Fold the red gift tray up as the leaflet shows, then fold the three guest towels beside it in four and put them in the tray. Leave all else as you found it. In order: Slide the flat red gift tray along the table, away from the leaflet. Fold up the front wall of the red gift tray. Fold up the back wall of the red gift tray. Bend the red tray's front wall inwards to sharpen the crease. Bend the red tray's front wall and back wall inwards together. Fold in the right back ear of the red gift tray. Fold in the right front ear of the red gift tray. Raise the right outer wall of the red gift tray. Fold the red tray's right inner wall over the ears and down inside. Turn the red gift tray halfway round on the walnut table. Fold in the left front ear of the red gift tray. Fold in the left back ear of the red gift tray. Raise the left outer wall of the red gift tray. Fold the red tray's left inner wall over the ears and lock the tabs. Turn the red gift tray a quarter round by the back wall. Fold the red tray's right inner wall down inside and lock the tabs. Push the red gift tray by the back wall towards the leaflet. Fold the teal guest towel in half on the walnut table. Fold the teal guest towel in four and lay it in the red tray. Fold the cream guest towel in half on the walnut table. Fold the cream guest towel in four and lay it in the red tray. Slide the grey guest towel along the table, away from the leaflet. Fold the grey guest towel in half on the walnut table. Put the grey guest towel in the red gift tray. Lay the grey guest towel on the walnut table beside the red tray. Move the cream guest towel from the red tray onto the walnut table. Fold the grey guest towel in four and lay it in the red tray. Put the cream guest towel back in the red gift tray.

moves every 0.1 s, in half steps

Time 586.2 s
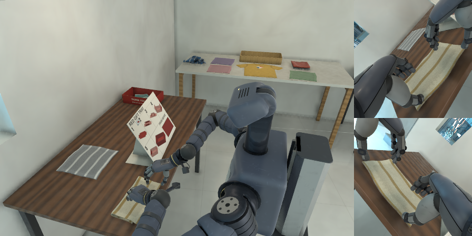C531 R467723463470595496405469489057t515511625i521582626m504583625r487584621l472586609e547677537 L455720432480595523564531429056t515489624i521417625m504418626r487417622l473415609e462678324

R499530499 L501536504501506501500
R497528500 L500534503
R497526500 L497532500
R499524501 L496530501
R499520501 L497526500
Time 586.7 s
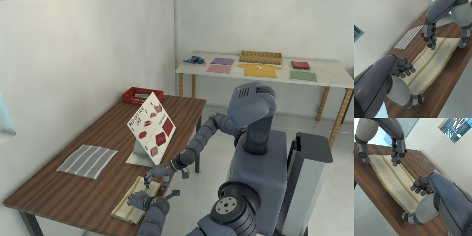C531 R467730463469595496406469489057t515511625i521582626m504583625r487584621l472586609e548681536 L454729432480595523562531428057t515489624i521417625m504418626r487417622l473415609e464683324

R496516501 L499520501
R496512501 L499516501e498500504
R497508500 L496512501e497498503
R499506501 L496506501
R496504501 L496504501
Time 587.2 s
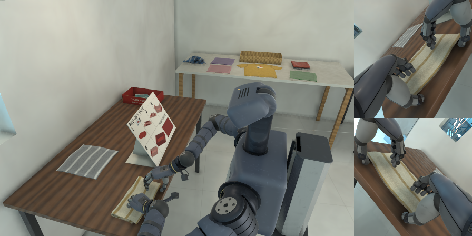C531 R466732463469595496406469489057t515511625i521582626m504583625r487584621l472586609e548683536 L453732433480595523562531428057t515489624i521417625m504418626r487417622l473415609e464684324

R494502503 L494502503
R490502504 L491502503
R488502505 L490502504
R488502505 L488502505
R488502505e493492501 L488502505
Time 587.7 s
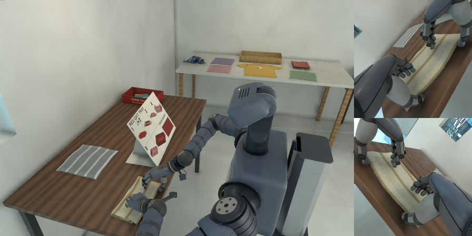C531 R463732464469595496406469489057t515510625i521582626m504583625r487584621l472586609e547683535 L451732433480595523562531428057t515489624i521417625m504418626r487417622l473415609e464684325

R488502505500500500500t499500499 L487502504
R488502505 L487502504
R488502505t499501499 L490502504t499500500
R488502505 L490502504
R490502504 L487502504
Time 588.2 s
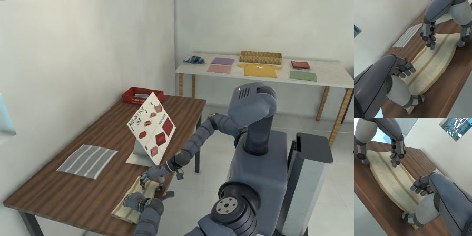C531 R461733465469595496406469488057t515511624i521582626m504583625r487584621l472586609e546681535 L449732434480595523563531428057t516490624i521417625m504418626r487417622l473415609e463683326

R490500504t500500501 L487502504
R488500505 L488502505
R488500505 L490502504
R490502504 L490502504t498500500
R490502504t499500500 L490502504
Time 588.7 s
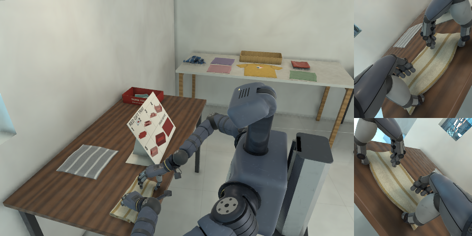C531 R458732466469595496406469489057t515511625i521582626m504583625r487584621l472586609e545681535 L446732435480595523563531428058t515490624i521417625m504418626r487417622l473415609e462683326

L493502504
R496502501
hold
Lt499499500
R501502499 L500500500
R509494497 L506494497
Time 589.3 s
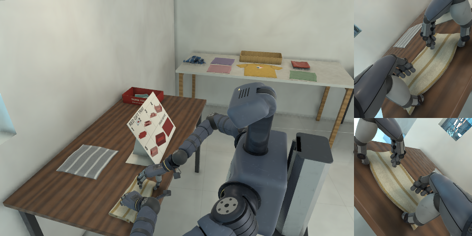C531 R458732467469595496406469489057t515511624i521582626m504583625r487584621l472586609e544681535 L446732436480595523563531428057t514489624i521417625m504418626r487417622l473415609e462683327

R514486495500498500500t499499500i500501500m500501500r500501500l500501500 L513486496t500499500
R513478493500494500500t500499500 L516480494500500500500
R506474495500490500500t500496500i500504500m500503500r500504500l501501500 L515476489t501499500m500501500r500502500l500503500
R494470497501482499500m500503500l501501500 L509472481497498497500i500501500r500501500l500501500
R486468497502474496500t501496500i500504500m500504500r500504500l500503500 L505470470496496496500r500503500l500502500
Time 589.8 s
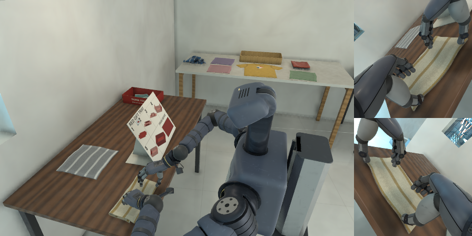C531 R459726465471595494407470478064t514507624i521586626m504586625r487587621l473588609e545677537 L449726432481596522564529429056t515488624i521417625m504418626r487418622l473416610e462681324

R479464498502470496500t501496500i500504500m500504500r500503500l500504499 L504468461496496496500t501495500i500503500m500502500r500505500l500505500e504466469
R477464496500470497500t500496500i500504500m500504500r500504500 L503466453497496497500t501500500i500501500m500501500r500501500l500500499e508460462
R477470496502470496500t500496500i500504500m500503500l500504499 L500462450496496498500t500495500i500502500m500502500l500499500e514466457
R478478494503470494500t500496500i500504500m500504500r500504500l500504499 L499462449494496497500t500501500i500501500m500500499e517466457
R476482489503470494500 L496462452496494496500e517464460
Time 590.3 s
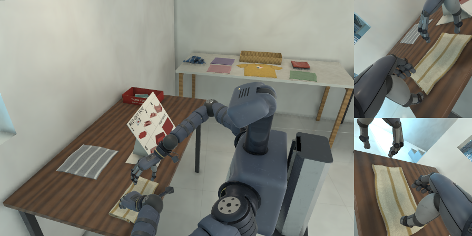C531 R453718464477597488416475453075t515502625i521592626m504592625r487593621l472594608e540662538 L449717419482597518567525430051t515485624i521420625m504420625r487420622l473417609e465672314

R478482485503470494500t500497500i500503500m500503500r500503500l500502499 L492460456496494496500
R478484482504470493500m500502500r500502500l500502499 L489458459496492496500m500500501
R478486482504472493500t500497500i500503500m500503500r500503500l500503499e456440473 L487458460496492496500
R477488481504472493500 L484458460496492496500
R478490479504472493500t500497500i500502500m500503500r500503500l500502499 L479456460496492496500
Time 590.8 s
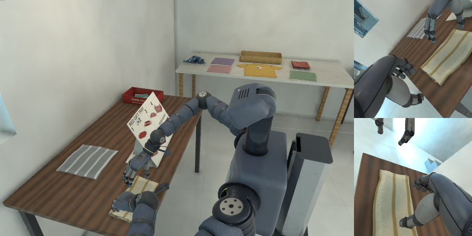C531 R447715459486598488430482431083t515498624i521596626m504596625r487596621l472597606e529648532 L446706408485598513573520435052t515487624i521420625m504420626r487420622l473417610e470663305

R481496479504470493500 L475452461496492496500
R482502481506472495500i500501500 L473452462495492494500
R484508480509474495500 L470450462495492494500
R482512478509476495500i500501500r500501500l500501500 L470452462496492496500e516472479
R484520480509476495500 L480470475
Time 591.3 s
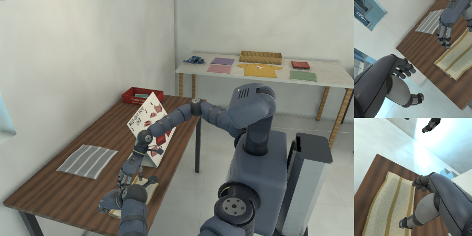C531 R443716454495600492448490415087t515496624i521598626m504598625r487598622l472599605e520654525 L439693398489599509578514440052t515487624i521420625m504420626r487419622l473417610e475656299

R485526481509476495500t500499500m500501500 L493490493
R485532481509476495500
R485532481509478495500e463516460
R492520488e477506475
R497506497503496500500
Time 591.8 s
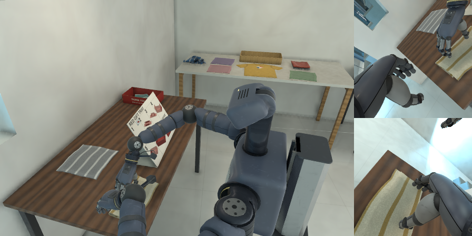C531 R440723450500600498463498407088t515495624i521598626m504598625r487599622l472598606e511659516 L438693397489599509578514439052t515487624i521420625m504420626r487419622l473417610e475656299

R501498501
hold
R500500500 L500500500
hold
R500502500 L499500499
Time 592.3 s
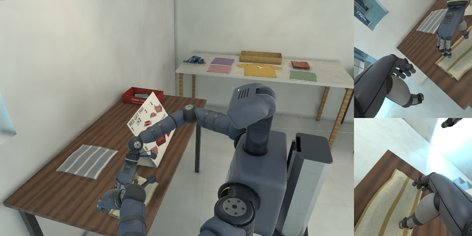C531 R440723450499600498464498407088t515495624i521598626m504598625r487599622l472598606e511659516 L438693397489599509578514439052t515487624i521420625m504420626r487419622l473417610e475656299

R499502501 L499500499
hold
hold
hold
R500514503
R500528506
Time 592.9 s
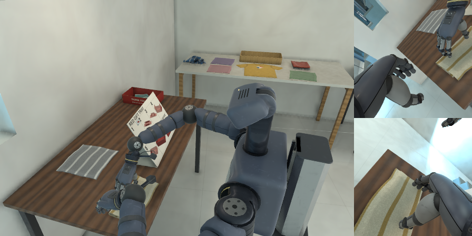C531 R439724450499600498463498407088t515495624i521598626m504598625r487599622l472598606e511659516 L438693397489599509578514439052t515487624i521420625m504420626r487419622l473417610e476656298

R498534507
R500530506
R500524503
R500520503
R500516500
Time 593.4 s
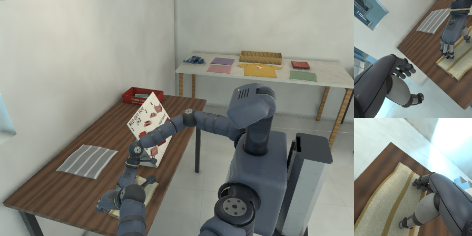C531 R439732451500600498463498407088t515495624i521598626m504598625r487599622l472598606e511664515 L438693397489599509578514439052t515487624i521420625m504420626r487419622l473417610e476656298

R500514500
R500512500
R500510500
R500510500
R500510500
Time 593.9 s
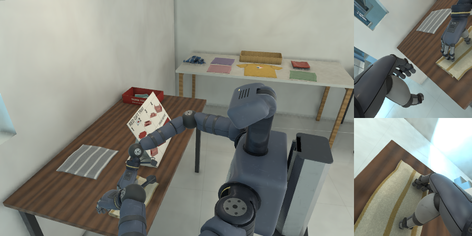C531 R439734451499600498463498407089t515494624i521598626m504598625r487599622l472598606e511666515 L438693397489599509578514439052t515487624i521420625m504420626r487419622l473417610e476656298

hold
R501510501
Rt500501500i500501499m500501500
Rt500502500
Rt500504500i500498500m500498500r500498500l500499500
Rt501512501i500494501m500496500r500493500l500495502
Rt501523502i500488502m500493500
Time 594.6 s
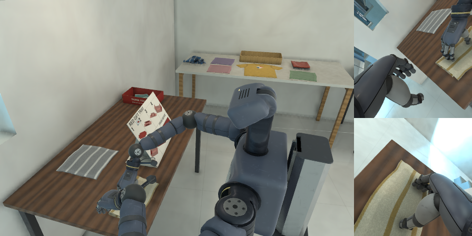C531 R439734451499600498463498407084t515497624i521596625m504597625r487594622l473592608e511666515 L438693397489599509578514439052t515487624i521420625m504420626r487419622l473417610e476656298

Rt501534500i499482501m500489500r500494500l499498501
Rt501531498i499484500m500490500r500496500l499500500
Rt502525497i500487499m500491500r500495500l500498501
Rt502514497i500490499m500492500r500492500l500496500
Rt501501499i500495499m500496500r500495500l500497500
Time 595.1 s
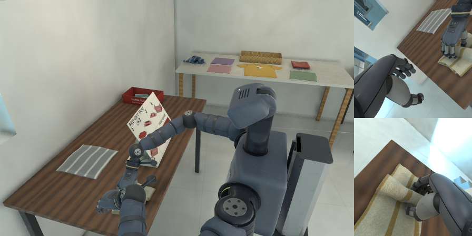C531 R439734451499600498463498407035t516531623i520578626m504582625r487585621l473587609e511666515 L438693397489599509578514439052t515487624i521420625m504420626r487419622l473417610e476656298

Rt499486501i500504500m500501500r500499500
Rt499477502i501509500m500505501r500503500l500500501
Rt499476502i501510500m500506501l501500501
Rt500479501i501509500m500506501l501500500
Rt500483499r500501500l500502499
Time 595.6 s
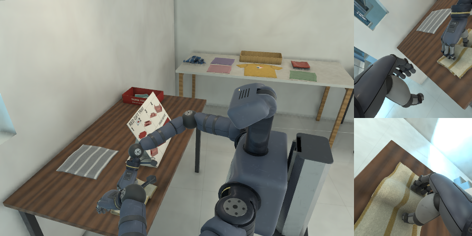C531 R439734451499600498463498407065t515508625i521588625m504587625r487587621l473587610e511666515 L438693397489599509578514439052t515487624i521420625m504420626r487419622l473417610e476656298

Rt500487499i500504500
Rt500498500i500498500m500498500r500498500l499501499
Rt501512500i500495500r500495500l499499499
Rt501525499i499489500m500494500l499499499
Rt502534496i499485499m500492499l499501499
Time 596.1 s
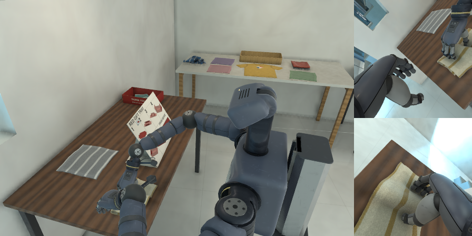C531 R439734451499600498463498407055t515514624i521582625m504585625r487583622l473582611e511666515 L438693397489599509578514439052t515487624i521420625m504420626r487419622l473417610e476656298

Rt502530495i499484499m500490499r500496500l499499498
Rt502520496i500486498m500489499r500491500l499494498
Rt500505500i500491499m500490500r500489500l499491498
Rt499497502r500489500l500491499
Rt499495502i500497500m500495501r500492500l500494500
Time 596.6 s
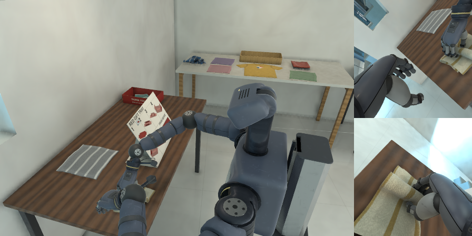C531 R439734451499600498463498407020t516535622i520569624m504572624r487570622l472572609e511666515 L438693397489599509578514439052t515487624i521420625m504420626r487419622l473417610e476656298

Rt499492502i500500501m500500501r500498500l500499500
Rt499486502i501506501m500505501r500506500l500506500
Rt499482502i501509501m500508501r500510500l500510500
Rt499483502i501510501m500508501r500509500l500509500
Rt499485501i500508500m500507500
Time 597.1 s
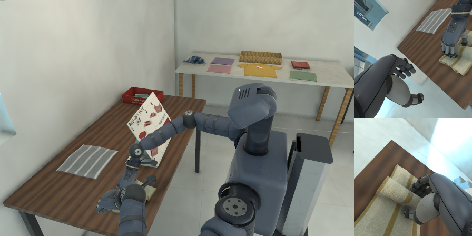C531 R439734451499600498463498407042t515520624i521577625m504577625r487578622l472580609e511666515 L438693397489599509578514439052t515487624i521420625m504420626r487419622l473417610e476656298

Rt500488501i500506500m500505501
Rt500490501i500505500m500504501
Rt500498501i500499500m500498501r500498500l500497500
Rt501510499i500495500m500498500r500495500l500495500
Rt502522496i500489499m500495499
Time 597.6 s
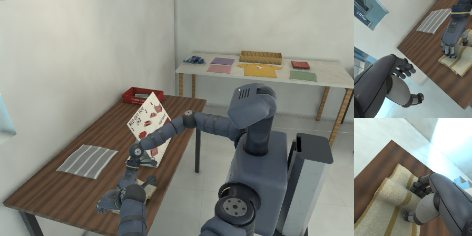C531 R439734451499600498463498407047t515516624i521578625m504579625r487576622l472578609e511666515 L438693397489599509578514439052t515487624i521420625m504420626r487419622l473417610e476656298

Rt503532492i499485497m500493498
Rt502527493i499486498m500492499r500497500l500498500
Ri500489498m500493499r500495500l500495500
Rt500502500i500494499m500495500r500494500l500494500
Rt499497502i500496500r500494500l500494500
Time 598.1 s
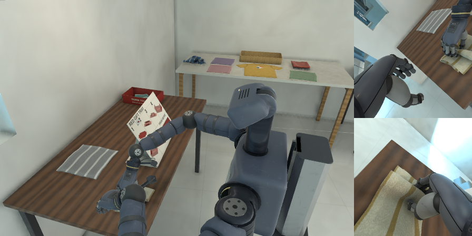C531 R439734451499600498463498407012t517541619i521567624m504570624r487569622l472571609e511666515 L438693397489599509578514439052t515487624i521420625m504420626r487419622l473417610e476656298

Rt499495503i500498500m500498501l500495500
Rt499493503m500499501r500497500
Rt499493502i500499500r500497500l500498500
Rt499493502l500498500
Rt499494502i500500501
Rt499494502i500501501m500500501
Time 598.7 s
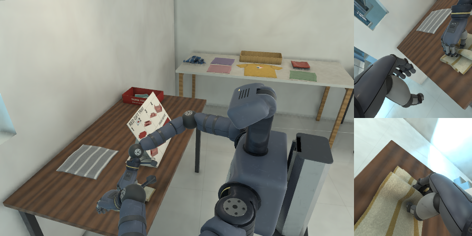C531 R439734451499600498463498407018t516535622i521567625m504569624r487565622l472566609e511666515 L438693397489599509578514439052t515487624i521420625m504420626r487419622l473417610e476656298

hold
Rr500499500
hold
Rt500500501i500498500m500499500
Rt500505499i500496499m500497499
Rt501508498i500494498m500496499r500499500l501499500
Rr500498500
Rt500507498i500495499m500497500l500499500
R501508501l500499500
Ri500495499
Rt500507498m500498500l500499500
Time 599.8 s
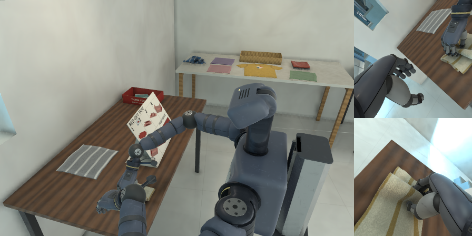C531 R439734451499600498463498407012t516538622i521564624m504565624r487562622l472564609e511666515 L438693397489599509578514439052t515487624i521420625m504420626r487419622l473417610e476656298

R501506501i500495499r500499500l500499500
Rm500498500
R501504501i500494499m500497500l500499500e499494499
Rr500498500
R501504501t500507498l500499500
Rt501508498m500497499l500499500
Ri500494498l500499500
Rr500499500l500499500
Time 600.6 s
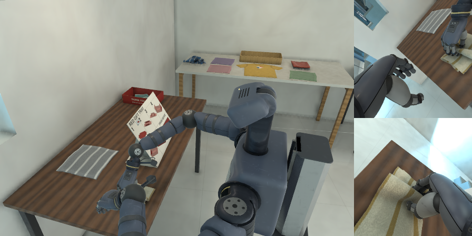C531 R439734451499600498463498407010t516538623i521563625m504564624r487560622l472562609e511665515 L438693397489599509578514439052t515487624i521420625m504420626r487419622l473417610e476655298

R501502501
hold
R501504501t500508497
R501500501r500499499
R501494501
R501486501
R500480500
R500478500i500494499
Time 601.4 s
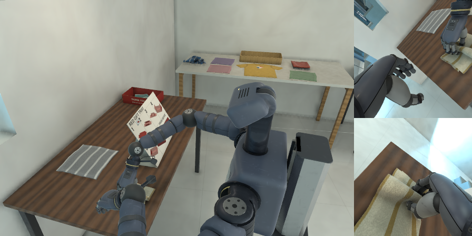C531 R439731451499600498463498407009t516538623i521562625m504563624r487559621l472562609e511664515 L438693397489599509578514439052t515487624i521420625m504420626r487419622l473417610e476655298

R500476500
R500470500499502501500
R500466500494504503500m501497499l500499500
R501464501494504503500t500508497r500499500e509484513
R504462502494504503500e509480513
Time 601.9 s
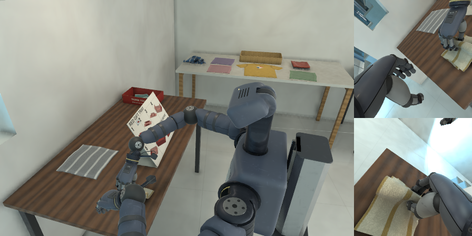C531 R439723451498600496462495408009t516538623i521562625m504563624r487559621l472561609e512660518 L438693397489599509578514439052t515487624i521420625m504420626r487419622l473417610e476655298

R504460499494506503500e509480513
R504460499493506501500i499494498e514484515
R506460500491506503500e515484516
R506458503491510505500
R508460506490514507500
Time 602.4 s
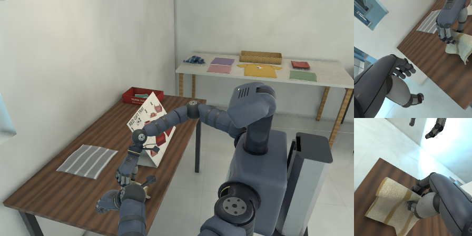C531 R440713451494599489456488411009t515539622i520562625m505563624r487559621l472561609e516655522 L438693397489599509578514439052t515487624i521420625m504420626r487419622l473417610e476655298

R510458510488516505500
R511460512488516505500
R512460513487516507500
R511466512490512507500
R507482507
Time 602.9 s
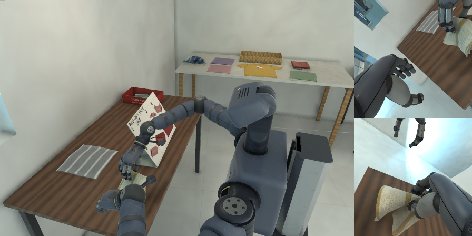C531 R443702454487597480445476420009t514539622i520562625m505563625r487559621l472561609e525652529 L438693397489599509578514439052t515487624i521420625m504420626r487419622l473417610e476655298

hold
hold
hold
R501500499500502500500
hold
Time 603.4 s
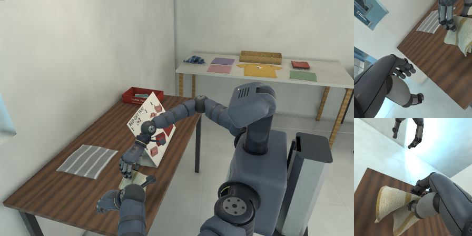C531 R443702454486597480444476420009t514539622i520562625m505563625r487559621l472561609e525652530 L438693397489599509578514439052t515487624i521420625m504420626r487419622l473417610e476655298

hold
hold
hold
hold
hold
